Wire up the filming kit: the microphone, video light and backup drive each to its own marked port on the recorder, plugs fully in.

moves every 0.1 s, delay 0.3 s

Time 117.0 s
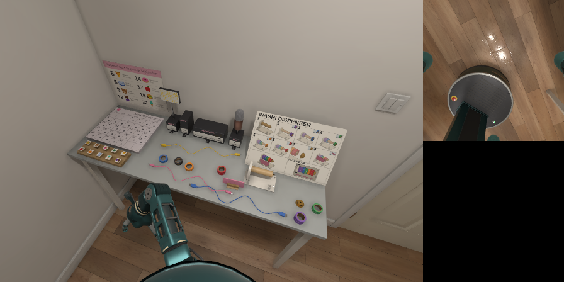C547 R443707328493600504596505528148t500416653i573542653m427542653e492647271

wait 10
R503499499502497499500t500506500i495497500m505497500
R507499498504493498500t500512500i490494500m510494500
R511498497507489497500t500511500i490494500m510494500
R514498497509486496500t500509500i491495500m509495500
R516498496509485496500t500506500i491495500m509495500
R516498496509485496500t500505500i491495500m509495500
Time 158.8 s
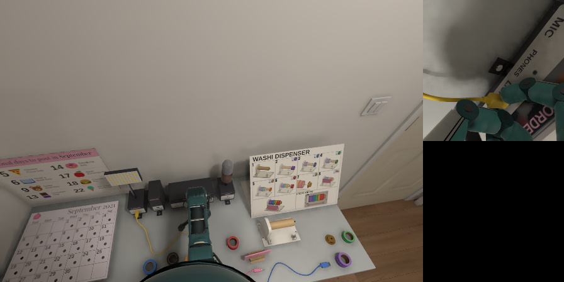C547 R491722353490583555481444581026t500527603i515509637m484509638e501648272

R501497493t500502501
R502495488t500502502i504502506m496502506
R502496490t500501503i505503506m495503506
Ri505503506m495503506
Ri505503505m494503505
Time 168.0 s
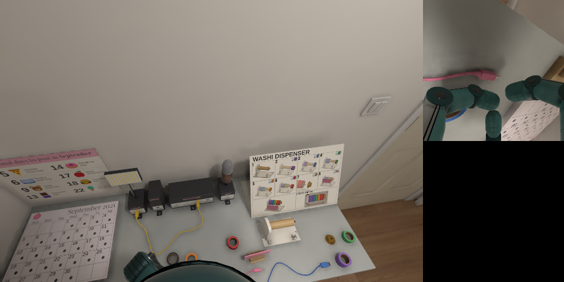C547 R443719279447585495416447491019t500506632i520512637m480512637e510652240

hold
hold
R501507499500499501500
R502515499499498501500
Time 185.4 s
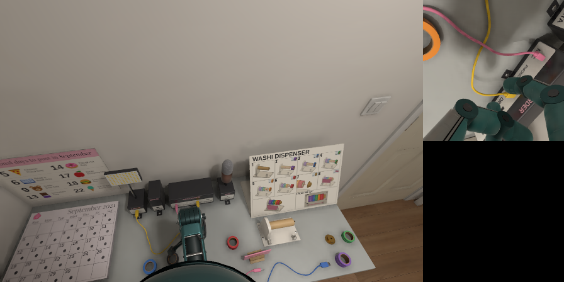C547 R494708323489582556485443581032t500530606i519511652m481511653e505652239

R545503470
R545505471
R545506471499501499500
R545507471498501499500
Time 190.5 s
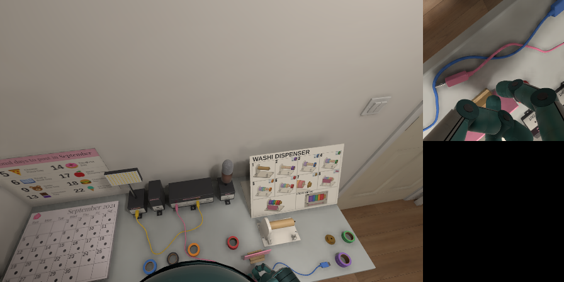C547 R545717286466583544449444566019t500530607i511506652m490506652e498652240

R490499501500508500500t500499500
R485498501500512500500t500499499
R481497502500516500500t500499499
R479497503500518500500t500500498
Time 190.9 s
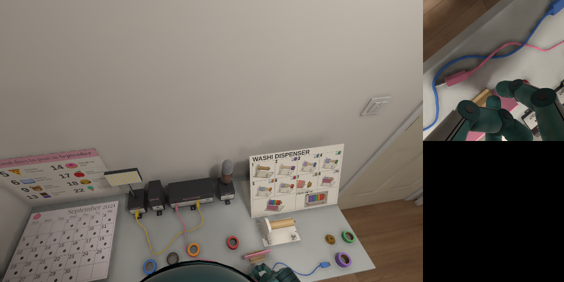C547 R543716286468583546452444568019t500529606i511506652m490506652e495652238

R479497503500518500500t500500497
R479496503500518500500t500500498
R479496503501518501500t500501500
R479497503501517501500
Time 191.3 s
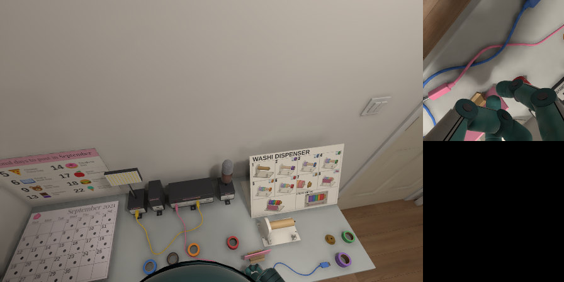C547 R535715287482583552472445578018t500528604i511506652m490506652e488650231

R481497503500516500500t500500501
R489498502500510500500t500499499
hold
R500500500
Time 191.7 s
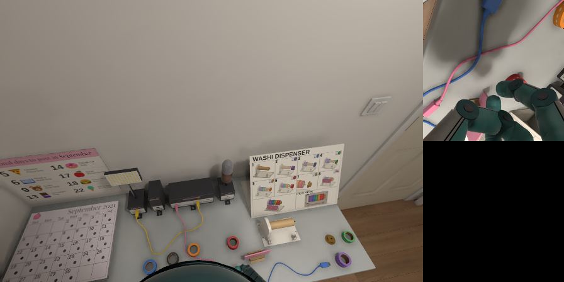C547 R527714288494583555491444583019t500529604i511506652m490506652e486647220

Rt500500498
Rt500500499
hold
Rt500500501i504502500m496502500
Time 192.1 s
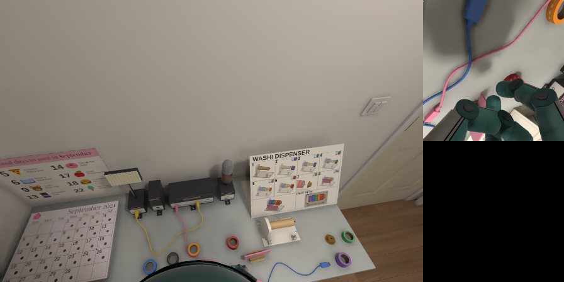C547 R525713289498583556496444583018t500528603i511506652m490506652e486647219

Rt500500502
hold
Ri504502500m496502500
Rt500500498i504502499m496502499
Rt500499498
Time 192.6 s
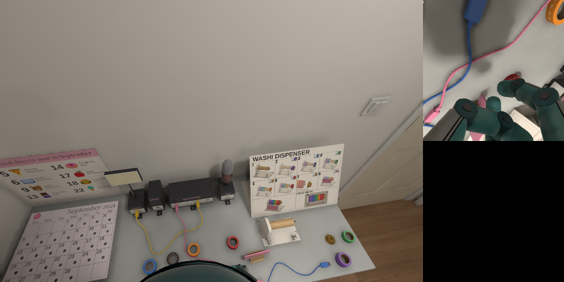C547 R525713289497583556496444583023t500528603i514508652m487508652e486647219

Ri504502500m496502500
Rt500500499i505503500m495503500
Ri506503501m495503501
Rt500501501i506503501m495503501
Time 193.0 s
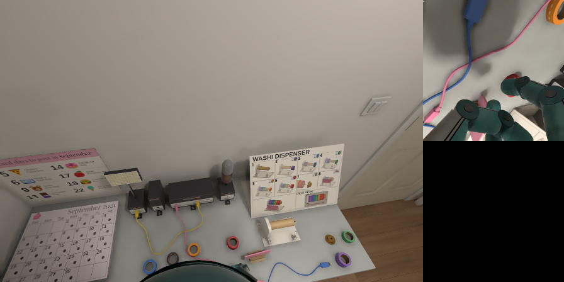C547 R525713289497583556496444583028t500528602i518510651m483510652e486647219

Ri506504501m494503501
Rt500500502i506503501m495503501
Rt500500502i506503501m495503501
R500500502t500501502i506503500m495503500
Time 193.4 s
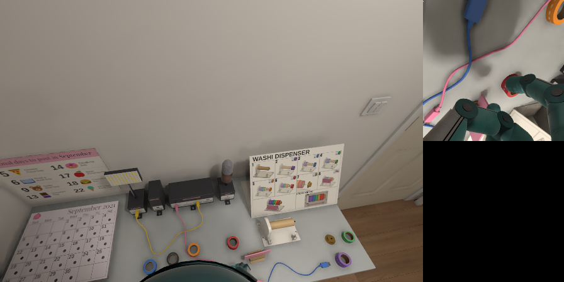C547 R525713289497583556496444583037t500528602i523514652m478513652e486647219

R500499510t500501502i506503500m495503500
R499499521500501500500t500501503i506503500m495503500
R496499532500504500500t500500502i506503500m494503500
R491499537500507500500t500500501i506503500m494503500
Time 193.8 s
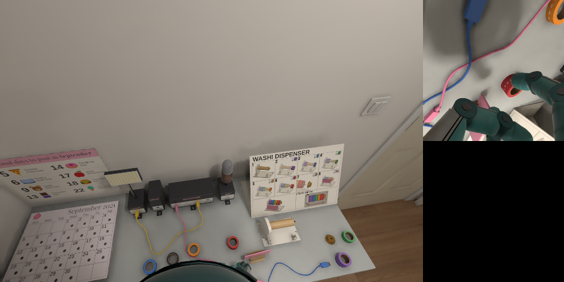C547 R525713290498583556496444583049t500529605i531518653m471517653e488647220

R486499529500511501500i506503500m494503500
R482500517500515501500i506503500m494503500
R479501510500516501500t500500499i506503499m494503499
R479501508500517501500t500501500m494503500
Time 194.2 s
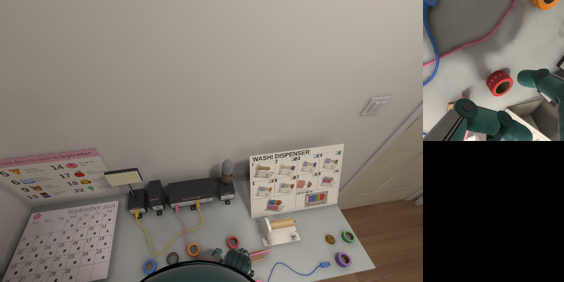C547 R521713304504583555505444583059t500529607i538522653m465520653e498650224

R480501509500517500500t500500501m495503499
R480501510500517500500t500500501i501501500m497502500
R480501508500517501500
R479502506500517501500
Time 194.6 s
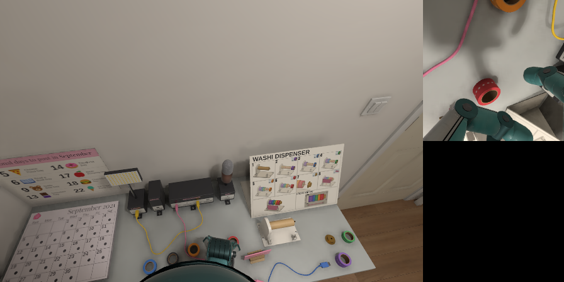C547 R513713308518583553525445579068t500530607i543525652m458524653e504651227

R478503502500517501500t500500499
R476503499500517501500
R476504497500517501500
R476504498500517501500
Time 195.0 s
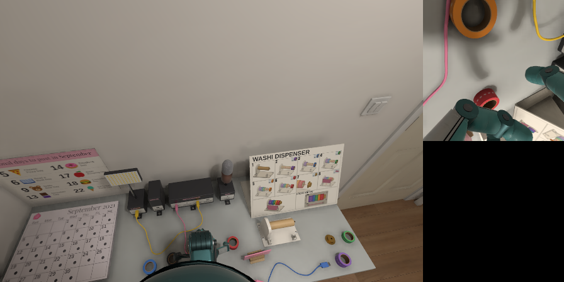C547 R505714310529583547543445571070t500530607i543525652m457525653e507652231

R477505497500517501500
R477504498500516501500
R480504497499514500500
R483503498500512500500
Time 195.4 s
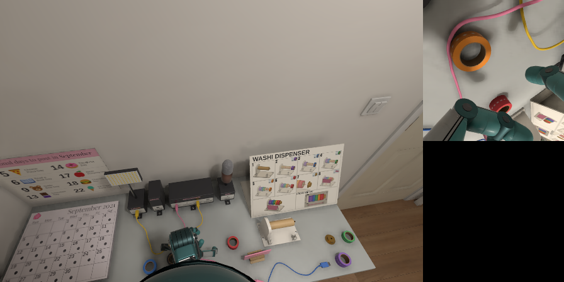C547 R493716309541583537562445556070t500530606i543525652m457525653e507652238

R487502498500509501500
R491501499500506501500
R496501499500504500500
hold
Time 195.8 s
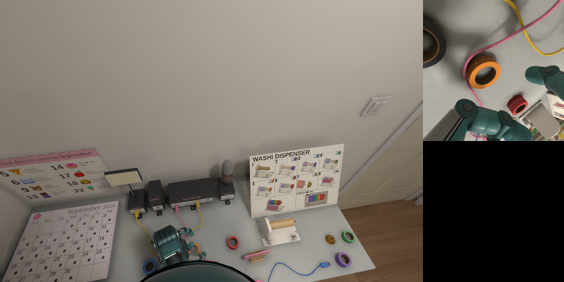C547 R486717308547583530571445544070t500530606i543525652m457525653e505652243

hold
R500505500
R500510500
R500514501500499501500
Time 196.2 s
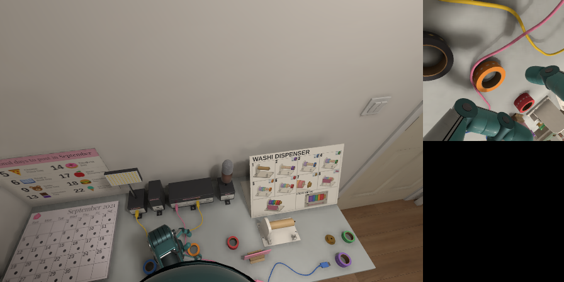C547 R485718307548583527573445541070t500530606i543525652m457525653e505652244

R501516500
R501515500
R500512500
R500509500
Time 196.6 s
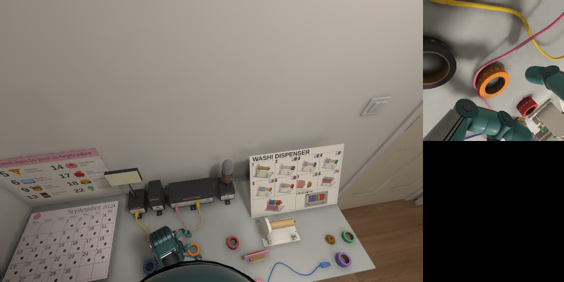C547 R485724308547584527573445541070t500530606i543525652m457525653e504652244

R500507500
hold
hold
hold
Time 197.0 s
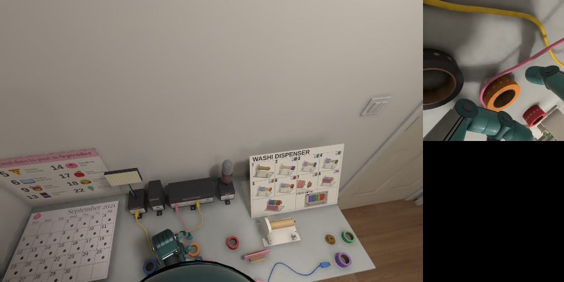C547 R485728308547584527573445541070t500530606i543525652m457525653e504652245

Ri495497501m506497501
hold
Ri495497500m506496500
Ri494497500m507496500
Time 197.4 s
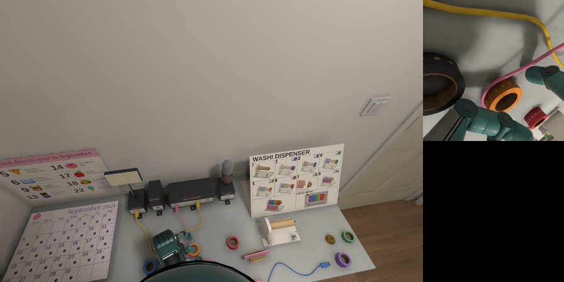C547 R485728308547584527573446541069t500530606i543525652m458525653e504652245

Ri494497500m507496500
Ri495497501m506497500
Ri495497500m506496499
Ri494497500m506496500
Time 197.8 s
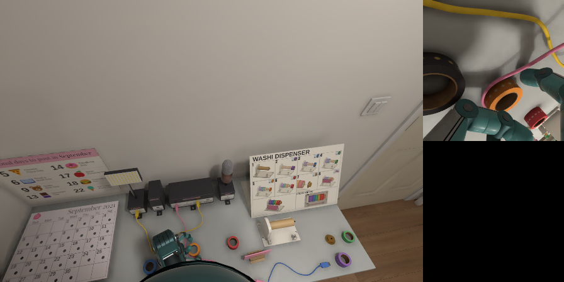C547 R485728308547584527573446541057t500530606i536521653m466520653e504652245

Ri494496499m506497499
Ri494496499m506497499
Rm507496498
hold
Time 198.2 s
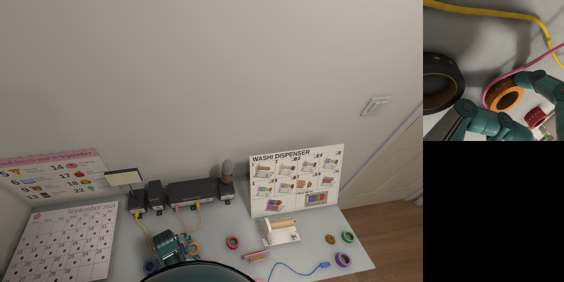C547 R485728308547584527573445541050t500530606i531518653m471517653e504652245

Rm508496498
R500496500
R500491499m508495497
R500487496
R499486492
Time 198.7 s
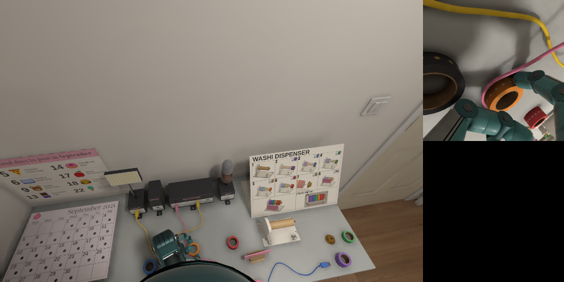C547 R485727308547584528573446541049t500530606i531518654m472516653e504652245

R498491486
R497496481
R496499479
R496501480
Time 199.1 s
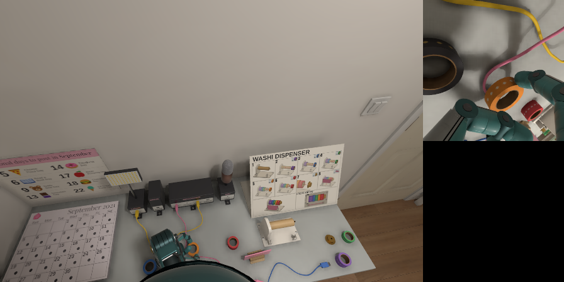C547 R484722304547584528573446542049t500530606i532518654m473516653e506652241

R497504481
R498506483
R498510490
R499512496
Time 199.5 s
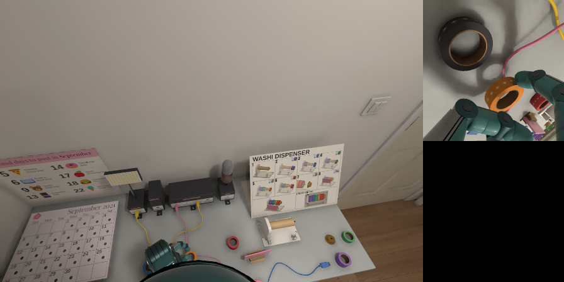C547 R483722296547584528573445541049t500530606i532519654m473516653e510652237

R500510499
R500507500
R500504501
hold
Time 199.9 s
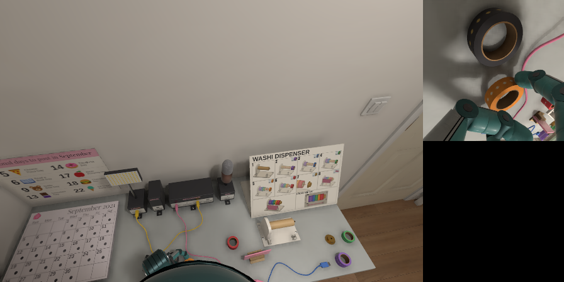C547 R482727292547584527573445541049t500530606i532519654m473516653e511652237

hold
Ri506504500m494503500
hold
Ri507504500m494504500
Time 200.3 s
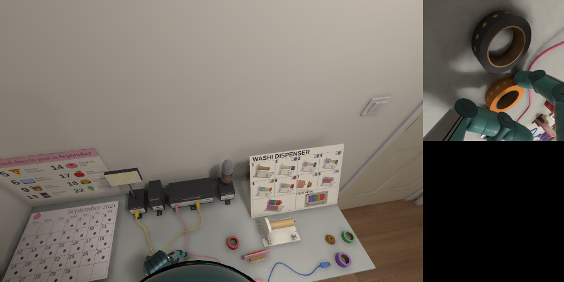C547 R482728293547584527573445541049t500530606i532519654m473516653e511652237

Ri506503500m494504501
Ri503502499m494504500
Rm494503500
Ri500500499
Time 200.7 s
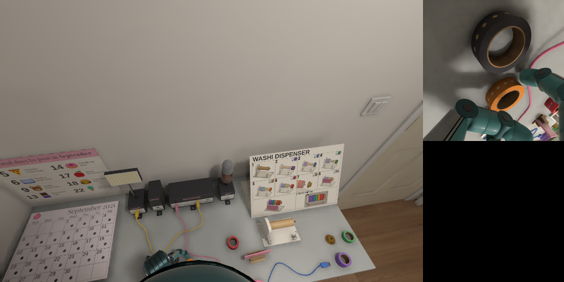C547 R482728292547584527573446541059t500530606i539523654m466519653e511652237

hold
Rm499501500
hold
hold
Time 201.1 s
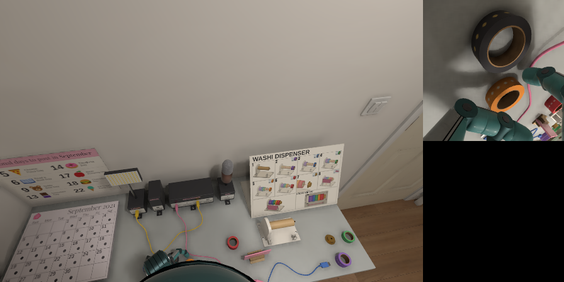C547 R482728292547584527573446541064t500530606i540523653m461523653e511652237

R501484501t500477520i495497495m505497494
R505469502500501500500t500450530i490494487m510494486
R521469504499505500500i489494485m511494485
R538475505499508500500i490494489m509495490
R548482506500510500500t500487503i491495495m509495496
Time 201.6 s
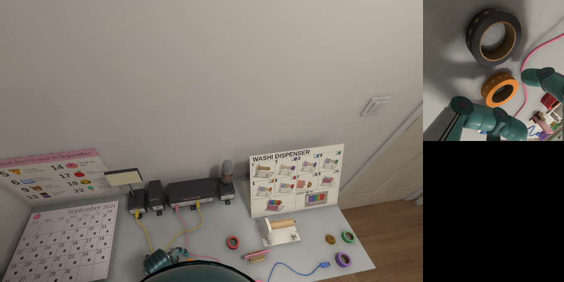C547 R483721293547584527573446541042t500509625i534520648m466520647e512652235

R552488505500511500500i491495498m509495498
R553491503500512500500t500499500i495497499m505497499
R553493501500513499500t500502500i495497500m504498500
R552498493500514499500t500504497i494497496m506496496
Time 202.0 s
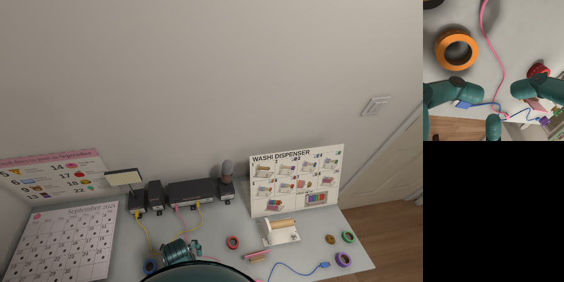C547 R502713295549585520579448531033t500477637i523513637m478513637e510651228

R551502485500516499500t500499500i498499500m502499500
R551505481500516499500t500502498i495497497m505497497
R549507480500516500500t500508496i489494494m510494494
R543510483500514502500t500501500i499499500m501499500
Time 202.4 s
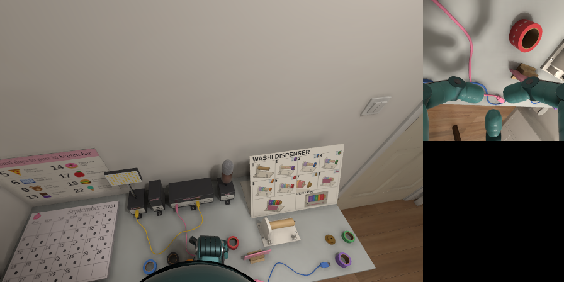C547 R525712292551586509584448514022t500480635i517510634m483510635e502650224

R535512487500510503500t500498502i505503503m496502503
R526512491500507504500m493504505
R518510493500505503500
R509506496500503502500t500499501
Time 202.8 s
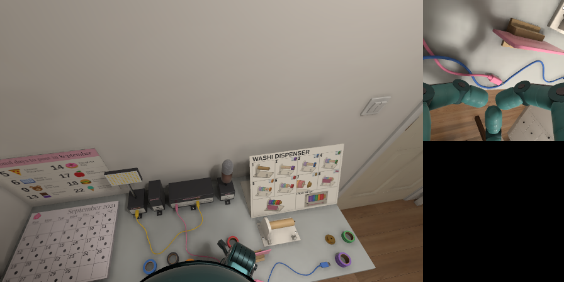C547 R544716285549587499587451496016t500482635i513508634m486508634e496651229

hold
hold
hold
Rt500502506
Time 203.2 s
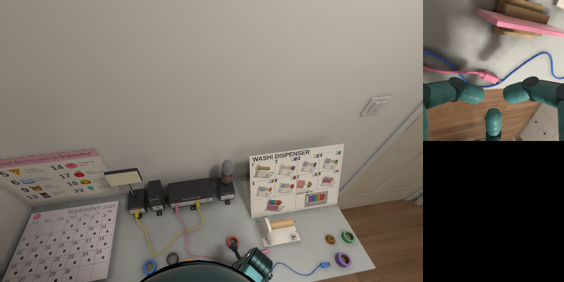C547 R548719283545589497589455492025t500479637i518511636m482510637e496651233

Rt500509509
R501500500t500516501
Rt500524487
Rt500525483
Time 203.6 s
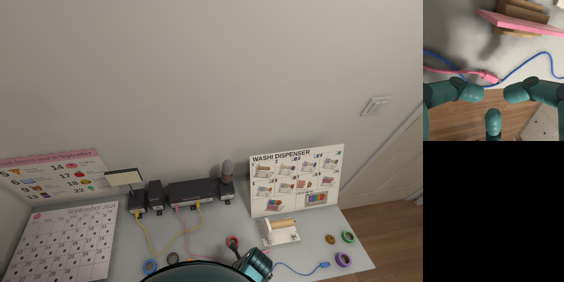C547 R548719283545589497589455492022t500484644i518511636m482510637e496651233

Rt500523481
Rt500520482
Rt500517481
Rt500512486
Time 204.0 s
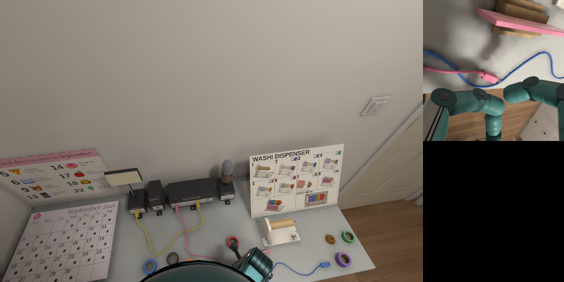C547 R548719283545589497589455492018t500511627i518511636m482510637e496651233

hold
hold
R500507502499505497500
R500516503499509494500
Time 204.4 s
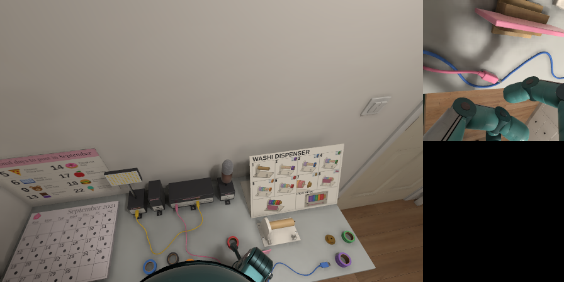C547 R548719283545589497589455492030t500529608i518511636m482510637e496651233

R500522503499509494500
R500524502499507496500
R500518501t500500498
R500511500500501499500
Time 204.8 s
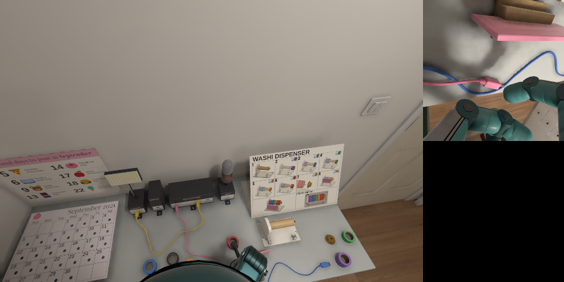C547 R549725284550586490584449484031t500529607i518511636m482510637e498652234

hold
hold
Rt500500501
hold
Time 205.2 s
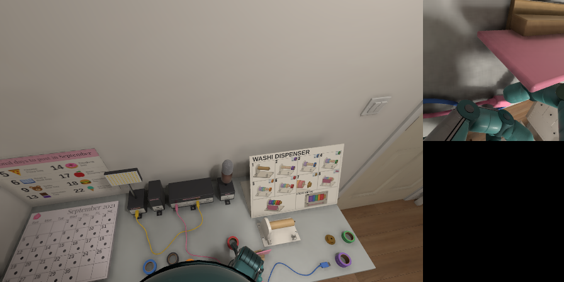C547 R549730284552585488583447481031t500529605i518511636m482510637e499652235

hold
Rt500500501i491495502m509495502
hold
Ri486492488m514492488
Rt500500498i485492487m515492487
Ri485492488m515492488
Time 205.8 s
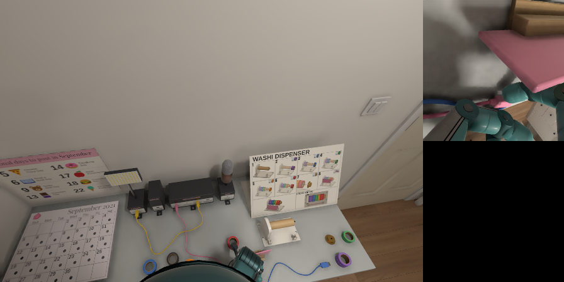C547 R549730284552585488583447482023t500529607i513508638m487507639e499652235

hold
hold
Rt500500501
hold
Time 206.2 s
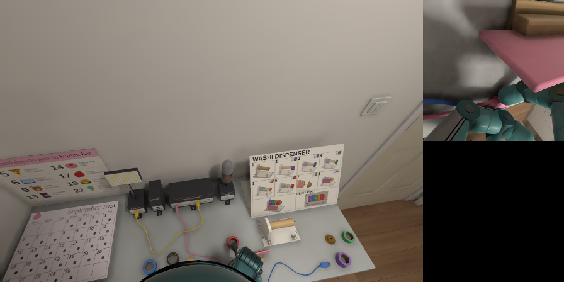C547 R549730284552585488583447482022t500530605i513507637m488507638e499652235

Rt500500502
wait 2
R500494500
R500484500
R499468501500499500500
R496457502500497500500
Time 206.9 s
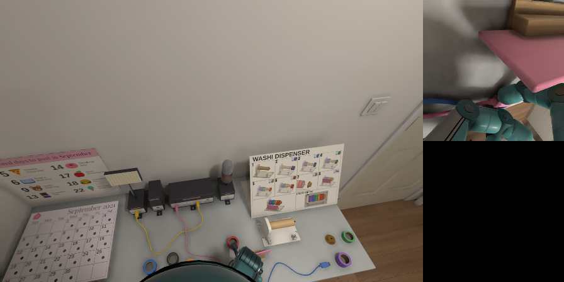C547 R549730284552585488583447482022t500529607i513507637m488507638e499652234

R487461505500492499500
R478472509500486498500
R473482512500482498500
R472487513500482498500
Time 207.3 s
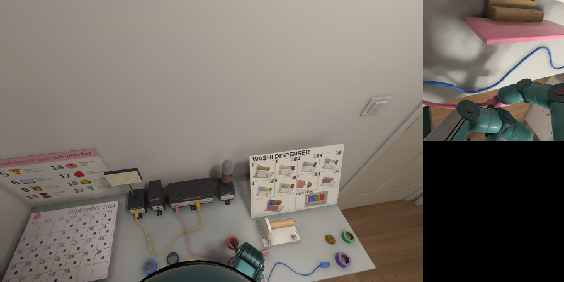C547 R547715285552585491583447484022t500530607i513507637m488507638e497651230

R473489512500482498500
R473489512500482498500
R473489513500482498500
R474490513500482499500
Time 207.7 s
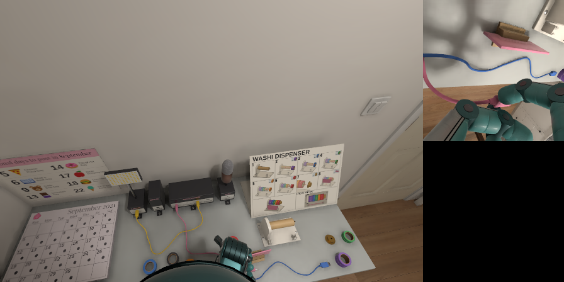C547 R536707290556583505583444506022t500530607i513507637m488507638e500650225

R478492515500481499500
R483493518500481499500
R489496522500482500500
R495499526500482500500
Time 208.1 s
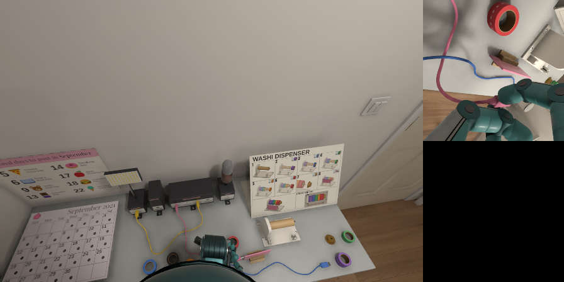C547 R524703296555581521576442528022t500530607i513507637m488507638e505650224

R498501527500482500500
R498501527500482501500
R498500527500482501500
R498500527500482500500
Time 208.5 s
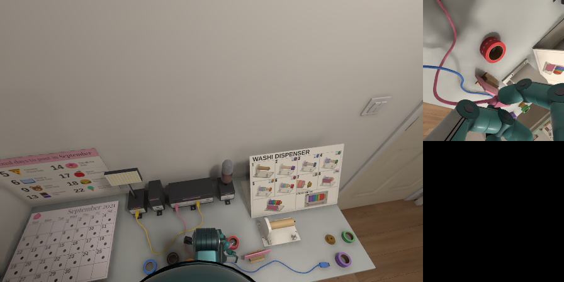C547 R519701308546581537563441551022t500530607i513507637m488507638e505651230

R499500527500482500500
R500501526500482500500
R504502525500482500500
R508504523499481500500
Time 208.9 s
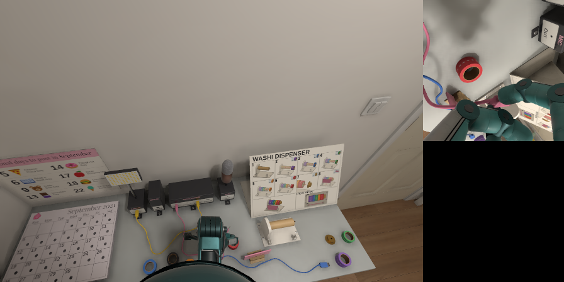C547 R518701319536581547549441564022t500529607i513507637m488507638e505652239

R512505520499481500500
R515505519499482500500
R516506519498482500500
R515506519498482500500
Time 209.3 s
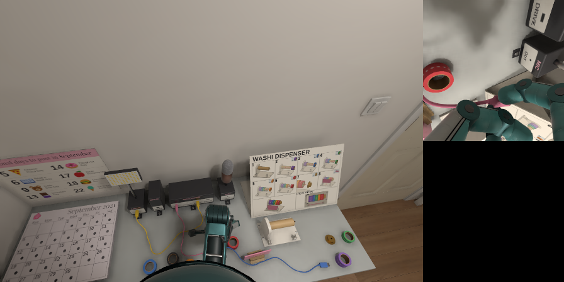C547 R521703331519581555526442577022t500530607i513507637m488507638e505652248

R515505519498482500500
R514505520498482500500
R509504521498485500500
R503502520498488500500
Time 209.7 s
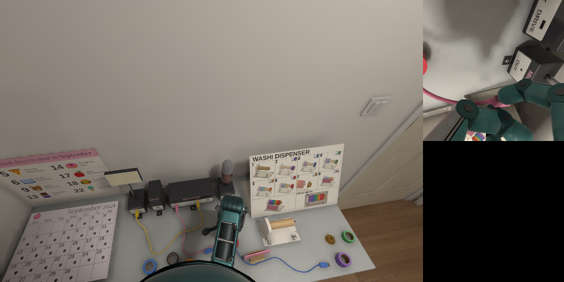C547 R526706338505583556507444582022t500530607i513507637m488507638e509651258

R501500516499491500500
R499499511499494499500
R499499506
R499500502500499500500
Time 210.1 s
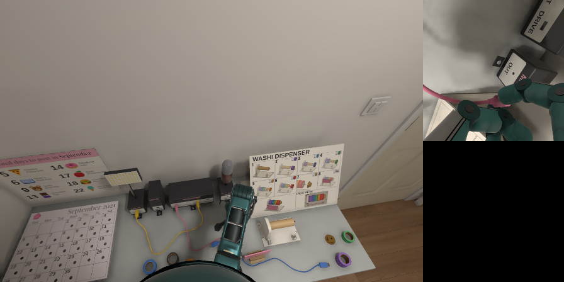C547 R529707348492584553488446584022t500530607i513507638m488507638e512648269

hold
hold
hold
R500506501
